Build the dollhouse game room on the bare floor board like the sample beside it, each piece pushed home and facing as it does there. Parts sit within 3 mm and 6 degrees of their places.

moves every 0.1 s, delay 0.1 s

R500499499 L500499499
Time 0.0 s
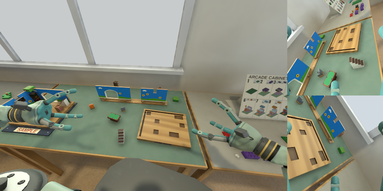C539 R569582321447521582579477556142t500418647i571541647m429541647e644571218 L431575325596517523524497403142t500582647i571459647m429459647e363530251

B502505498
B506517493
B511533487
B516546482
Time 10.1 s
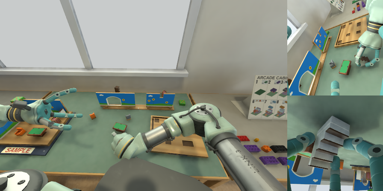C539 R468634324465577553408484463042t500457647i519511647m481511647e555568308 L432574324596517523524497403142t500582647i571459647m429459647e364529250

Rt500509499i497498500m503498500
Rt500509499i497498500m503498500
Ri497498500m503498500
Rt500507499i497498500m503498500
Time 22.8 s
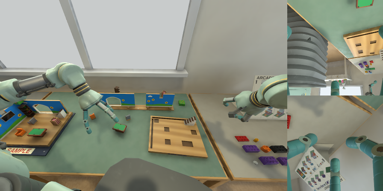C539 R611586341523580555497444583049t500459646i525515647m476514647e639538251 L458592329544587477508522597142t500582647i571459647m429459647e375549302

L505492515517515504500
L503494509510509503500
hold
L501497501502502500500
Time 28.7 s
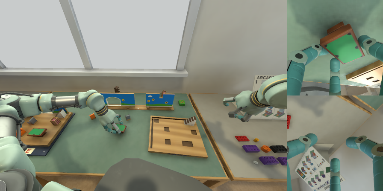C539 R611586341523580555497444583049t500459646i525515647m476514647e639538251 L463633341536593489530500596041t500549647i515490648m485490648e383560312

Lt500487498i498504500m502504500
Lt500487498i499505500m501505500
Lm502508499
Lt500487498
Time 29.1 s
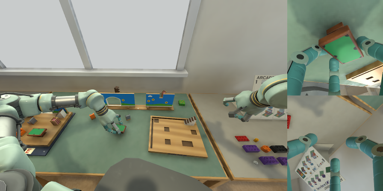C539 R611586341523580555497444583049t500459646i525515647m476514647e639538251 L463633341536593489530500596040t500546647i515489650m485489650e383560312

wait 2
L500493499
L500485499
L500477499
L500474499
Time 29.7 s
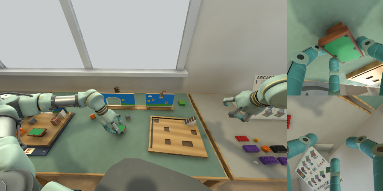C539 R611586341523580555497444583049t500459646i525515647m476514647e639538251 L463632341536593489530500596040t500546647i516489650m485489651e383560311

L500479499
hold
hold
hold
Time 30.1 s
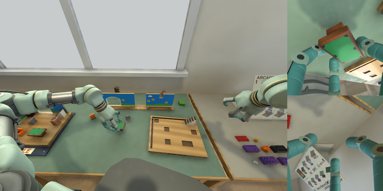C539 R611586341523580555497444583049t500459646i525515647m476514647e639538251 L463626341536593489530500596040t500546647i516489650m485489651e382557311

hold
L507492497500499500500
L517486495
L533483492500498500500
L547486489499498500500
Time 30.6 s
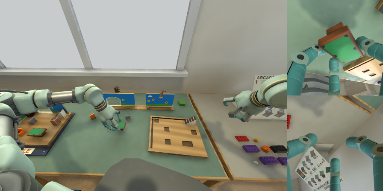C539 R611586341523580555497444583049t500459646i525515647m476514647e639538251 L464624340536593489529500596040t500546647i516489650m485489651e383557311

L560491486498497500500
L567494484498497500500e549506541
L571496482498497500500e555505542
L571497482498497500500
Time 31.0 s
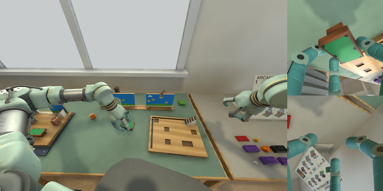C539 R611586341523580555497444583049t500459646i525515647m476514647e639538251 L480621337536593488526502596040t500546647i516489650m485489651e393558321

L571497482499497500500
L571498482498496500500
L572498482
L572499482498496500500
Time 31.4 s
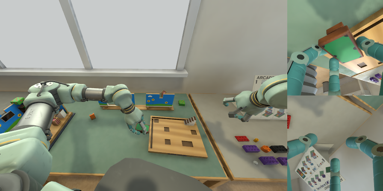C539 R611586341523580555497444583049t500459646i525515647m476514647e639538251 L502621332536593488523504597040t500546647i516489650m485489651e411560332

L572499482
L571499482498497500500
L571499482498497500500
L571500482498496500500
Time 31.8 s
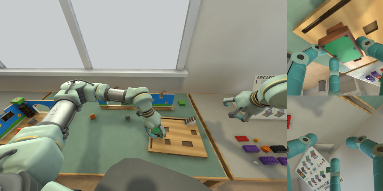C539 R611586341523580555497444583049t500459646i525515647m476514647e638538251 L524621326536592487520506598040t500546647i516489650m485489651e433563340

L569501482e571504503
L565501483499497499500
L558502485499497499500
L550504487
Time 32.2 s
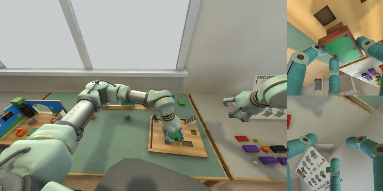C539 R611586341523580555497444583049t500459646i525515647m476514647e638538251 L545621321536592486517508598040t500546647i516489650m485489651e455564341

L538509490
L526512493
L514511496
hold
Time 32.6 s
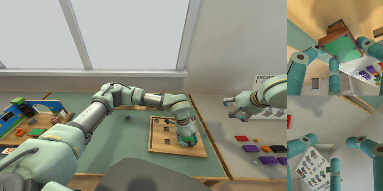C539 R611586341523580555497444583049t500459646i525515647m476514647e638537251 L559624318536592486515509598040t500546647i516489650m485489651e468567339

hold
hold
hold
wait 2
L498498500
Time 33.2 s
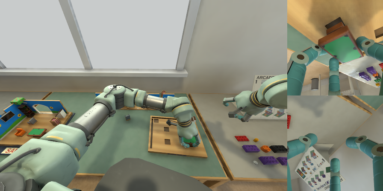C539 R611586341523580555497444583049t500459646i525515647m476514647e638537251 L561626318537592486515509599040t500546647i516489650m485489651e470568339

L497498500
hold
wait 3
L499501499499499500500
L499503499
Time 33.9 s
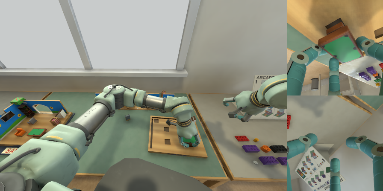C539 R611586341523580555497444583049t500459646i525515647m476514647e638537251 L561626318537592486515509599040t500546647i516489650m485489651e470568339

L499505499
L499505499
L499505499
L499505499
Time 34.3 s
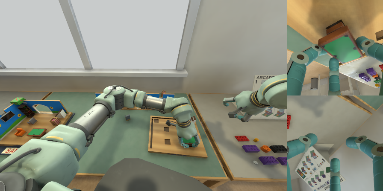C539 R611586341523580555497444583049t500459646i525515647m476514647e638538251 L561627318537592486514510599040t500546647i516489650m485489651e470569339

L499506499
L499507499
L499506499
hold
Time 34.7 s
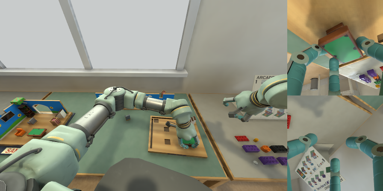C539 R611586341523580555497444583049t500459646i525515647m476514647e638537251 L561629318537592486514510599040t500546647i516489650m485489651e470571338

hold
hold
Lt500511500i503498500m497498500
Lt500510500
Lt500510500
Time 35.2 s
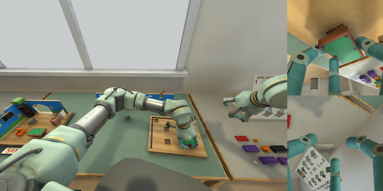C539 R611586341523580555497444583049t500459646i525515647m476514647e638538251 L561630318537592486514509599041t500547647i515488650m485489651e470571338

Lt500510499i504498500m497498500
Lt500505499i504498500m496498500
Lt500502500i504498500m496498500
Lt500498500i504499499m496499499
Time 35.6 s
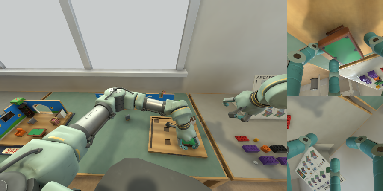C539 R611586341523580555497444583049t500459646i525515647m476514647e638537251 L561631318537592486514510599056t500560646i520486650m481486650e470571338

Li504500499m496500499
Li504500499m496500499
Li504499499m496499499
Lt500500501i503499499m497499499
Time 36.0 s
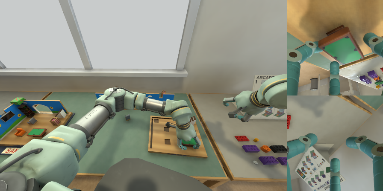C539 R611586341523580555497444583049t500459646i525515647m476514647e638537251 L561630318537592486514510599060t500558646i524485649m476486649e470571338

Li503499499m497499499
Li503499499m497499499
Li502499499m497498499
Li500500499m499499499
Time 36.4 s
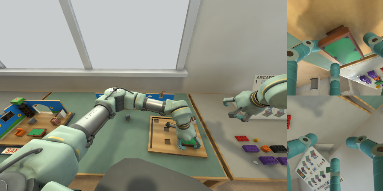C539 R611586341523580555497444583049t500459646i525515647m476514647e638537251 L561630318537592486514510599065t500558647i528484648m473485648e470571338

Lm500500499
L499497498
L497489498
L494480499
L488471502505501499500
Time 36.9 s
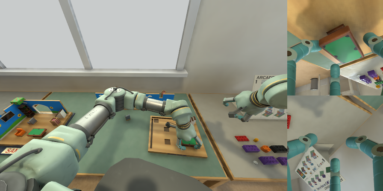C539 R611586341523580555497444583049t500459646i525515647m476514647e638537251 L561629317537592486514510599066t500558647i528484647m472484647e470571338

L481469504510504498500
L471474510517506497500
L462482515521509497500
L454489520523511498500
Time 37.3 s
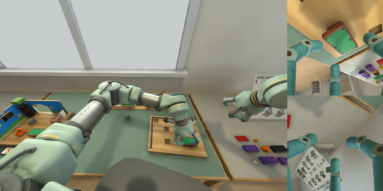C539 R611586341523580555497444583049t500459646i525515647m476514647e638537251 L555621320538592494518499598066t500558647i528484647m472484647e465564340

L450493523524512499500
L446496526524513501500
L444497527524514503500
L441497529523514506500e452475499
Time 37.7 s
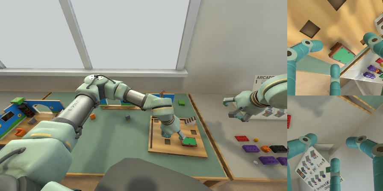C539 R611586341523580555497444583049t500459646i525515647m476514647e638538251 L540619327540591513530474592066t500558647i528484647m472484647e453558342

L439498530521515509500e453473496
L437498532519516511500e452472493
L436498533516517514500
L435499533513517516500
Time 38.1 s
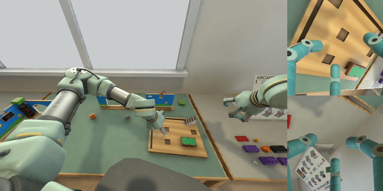C539 R611586341523580555497444583049t500459646i525515647m476514647e638538251 L522619338535589527547458578066t500558647i528484647m472484647e438550341

L436498533510517519500
L437499533507517520500
L440499533504517521500e471472487
L442499531500516522500
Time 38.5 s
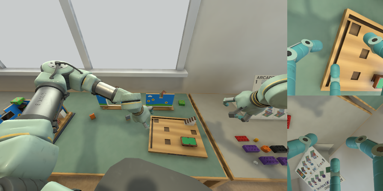C539 R611586341523580555497444583049t500459646i525515647m476514647e638538251 L502619348524592532568461563066t500558647i528484647m472484647e424542338

L445499530498516522500
L448499528495515522500
L452500527493514522500
L458502524492512520500
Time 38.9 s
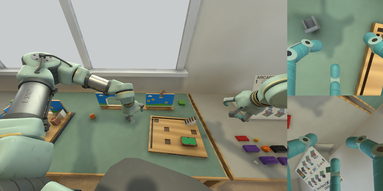C539 R611586341523580555497444583049t500459646i525515647m476514647e638537251 L485619358507596527584480551066t500558647i528484647m472484647e417534334

L465503520492510517500
L472508516495507511500e500507502
L478512512497504506500e496515502
L485512507
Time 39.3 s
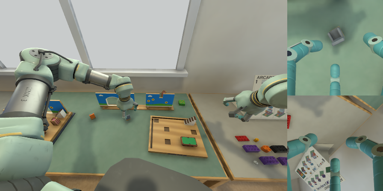C539 R611586341523580555497444583049t500459646i525515647m476514647e638537251 L474621364493598519591498542066t500558647i528484647m472484647e418531334

hold
hold
hold
hold
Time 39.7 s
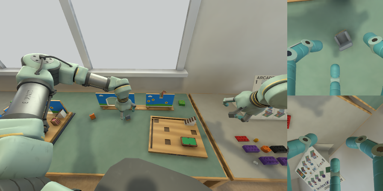C539 R611586341523580555497444583049t500459646i525515647m476514647e639538251 L471624365492598519591500541066t500558647i528484647m472484647e416535334

hold
hold
L501499499
hold
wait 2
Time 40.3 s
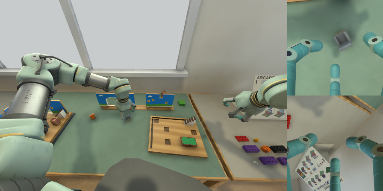C539 R611586341523580555497444583049t500459646i525515647m476514647e639538251 L471624365492598519591500541066t500558647i528484647m472484647e416535334

hold
Lt500488500i492504500m508505500
Li490505500m510506500
hold
hold
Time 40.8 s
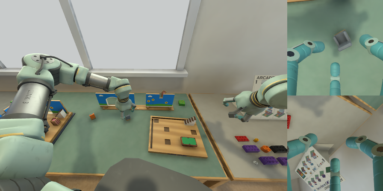C539 R611586341523580555497444583049t500459646i525515647m476514647e639538251 L471624365492598519591500541052t500550647i523487647m477487647e416535334

hold
hold
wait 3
L499505500
L499511501
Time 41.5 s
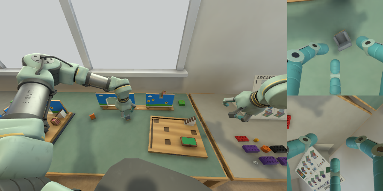C539 R611586341523580555497444583049t500459646i525515647m476514647e639538251 L471624365492598519591500541043t500547647i518489647m482490647e416535334

L498519501
L498523501500499500500
L498523501
L499521501
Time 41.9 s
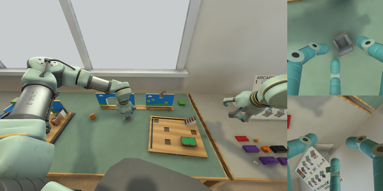C539 R611586341523580555497444583049t500459646i525515647m476514647e639538251 L471630366491598519591500542043t500547647i518489647m482490647e417538335

L499516501
L499513501
hold
hold
